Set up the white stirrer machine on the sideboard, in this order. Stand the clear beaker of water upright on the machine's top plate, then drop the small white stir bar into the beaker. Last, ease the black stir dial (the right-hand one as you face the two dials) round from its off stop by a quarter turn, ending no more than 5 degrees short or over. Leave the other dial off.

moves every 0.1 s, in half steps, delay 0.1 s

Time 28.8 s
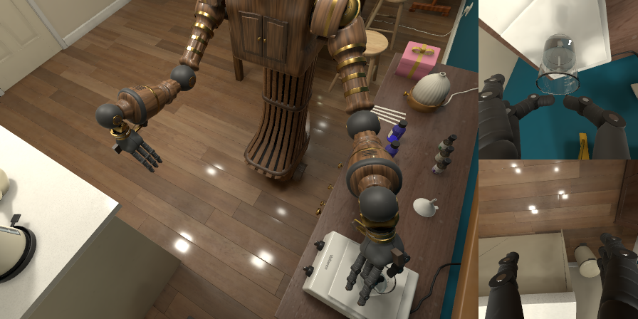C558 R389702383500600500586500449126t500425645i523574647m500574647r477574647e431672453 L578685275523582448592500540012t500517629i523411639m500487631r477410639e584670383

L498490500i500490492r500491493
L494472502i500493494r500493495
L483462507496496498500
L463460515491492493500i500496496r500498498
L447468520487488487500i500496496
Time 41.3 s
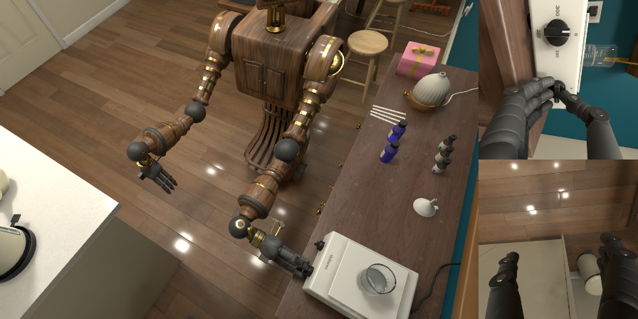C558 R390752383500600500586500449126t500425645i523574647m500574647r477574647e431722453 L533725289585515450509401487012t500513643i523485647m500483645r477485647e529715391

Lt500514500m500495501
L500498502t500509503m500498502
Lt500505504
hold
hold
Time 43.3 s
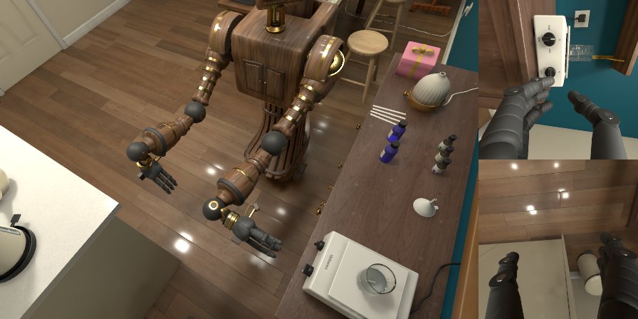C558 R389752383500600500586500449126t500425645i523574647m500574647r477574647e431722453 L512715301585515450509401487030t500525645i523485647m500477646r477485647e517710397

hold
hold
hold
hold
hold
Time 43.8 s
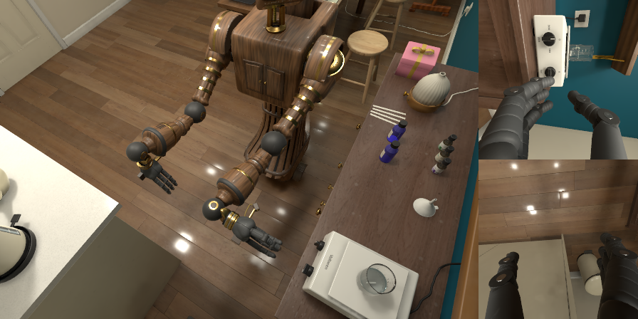C558 R389752383500600500586500449126t500425645i523574647m500574647r477574647e431722453 L512716301585515450509401487030t500525645i523485647m500477646r477485647e517710397

hold
hold
hold
hold
hold
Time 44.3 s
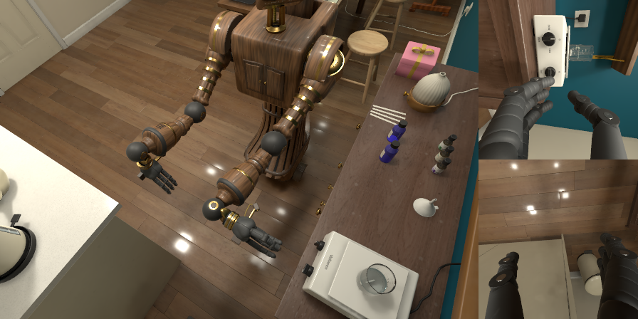C558 R389752383500600500586500449126t500425645i523574647m500574647r477574647e431722453 L512716301585515450509401487030t500525645i523485647m500477646r477485647e517710397

hold
hold
hold
hold
hold
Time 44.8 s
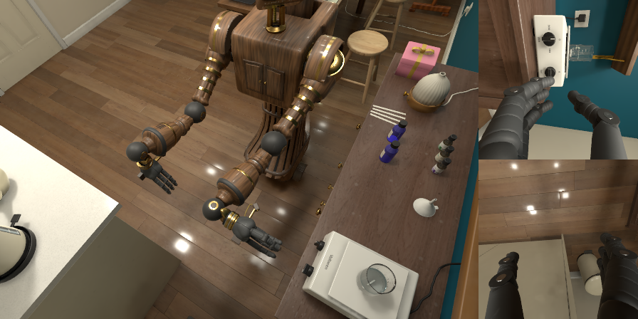C558 R389752383500600500586500449126t500425645i523574647m500574647r477574647e431722453 L512716301585515450509401487030t500525645i523485647m500477646r477485647e517710397

hold
hold
hold
hold
hold
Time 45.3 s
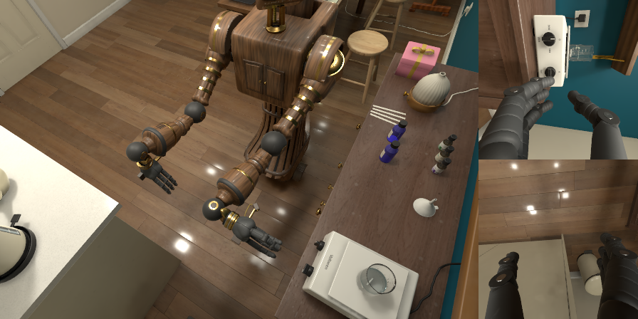C558 R389752383500600500586500449126t500425645i523574647m500574647r477574647e431722453 L512716301585515450509401487030t500525645i523485647m500477646r477485647e517710397

hold
hold
hold
hold
hold
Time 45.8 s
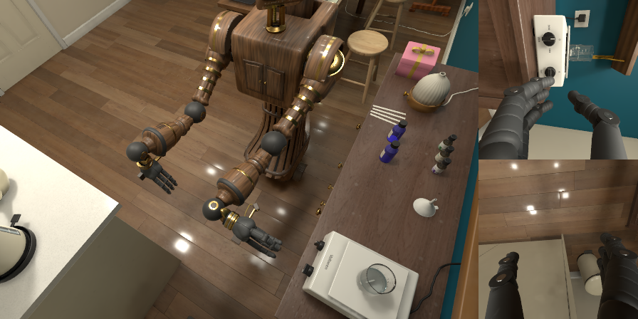C558 R389752383500600500586500449126t500425645i523574647m500574647r477574647e431722453 L512716301585515450509401487030t500525645i523485647m500477646r477485647e517710397

done
